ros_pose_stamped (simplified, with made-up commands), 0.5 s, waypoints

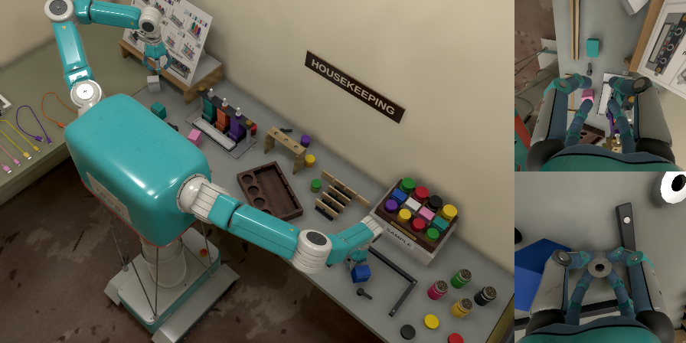R 335 -642 17, -9 5 -99, 87 50 -6, 26, tips 0 -20 123, 19 0 122, 0 19 123, -20 0 122. L 369 320 270, -1 -1 -100, 60 80 -1, 35, tips 0 24 123, 24 0 123, 0 -24 123, -24 0 123. Base. Camera -421 -791 1545, 44 34 -83, 65 -76 4
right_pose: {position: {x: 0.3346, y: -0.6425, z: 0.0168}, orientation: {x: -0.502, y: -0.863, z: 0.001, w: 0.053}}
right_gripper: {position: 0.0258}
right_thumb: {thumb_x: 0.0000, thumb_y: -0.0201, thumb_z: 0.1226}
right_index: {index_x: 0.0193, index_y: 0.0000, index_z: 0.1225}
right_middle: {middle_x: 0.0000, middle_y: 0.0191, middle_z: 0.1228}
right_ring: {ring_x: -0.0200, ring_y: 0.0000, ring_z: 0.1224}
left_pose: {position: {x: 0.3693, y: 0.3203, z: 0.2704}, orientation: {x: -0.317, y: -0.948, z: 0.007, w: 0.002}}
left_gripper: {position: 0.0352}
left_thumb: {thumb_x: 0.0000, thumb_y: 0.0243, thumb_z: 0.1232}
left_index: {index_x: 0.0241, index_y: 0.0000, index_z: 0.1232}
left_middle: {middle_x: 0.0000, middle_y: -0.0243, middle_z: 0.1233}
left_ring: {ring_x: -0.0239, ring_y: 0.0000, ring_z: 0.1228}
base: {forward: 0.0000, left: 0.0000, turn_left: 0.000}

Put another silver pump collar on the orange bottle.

right_pose: {position: {x: 0.3330, y: -0.6408, z: 0.0399}, orientation: {x: -0.502, y: -0.863, z: 0.001, w: 0.053}}
right_gripper: {position: 0.0110}
right_thumb: {thumb_x: 0.0000, thumb_y: -0.0070, thumb_z: 0.1163}
right_index: {index_x: 0.0004, index_y: 0.0000, index_z: 0.1130}
right_middle: {middle_x: 0.0000, middle_y: -0.0009, middle_z: 0.1127}
right_ring: {ring_x: -0.0024, ring_y: 0.0000, ring_z: 0.1134}
left_gripper: {position: 0.0348}
left_thumb: {thumb_x: 0.0000, thumb_y: 0.0244, thumb_z: 0.1232}
left_index: {index_x: 0.0242, index_y: 0.0000, index_z: 0.1232}
left_middle: {middle_x: 0.0000, middle_y: -0.0244, middle_z: 0.1232}
left_ring: {ring_x: -0.0240, ring_y: 0.0000, ring_z: 0.1228}
